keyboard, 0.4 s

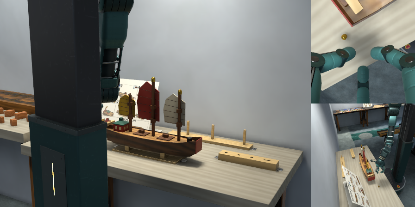R -277 464 1724, 1 100 8, -11 8 -99, 27, tips 0 -22 153, 19 11 153, -19 11 153. Base. Camera 1377, 0 24 97, 100 0 0

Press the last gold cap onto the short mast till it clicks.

> a39 f35 w43 k4 q6
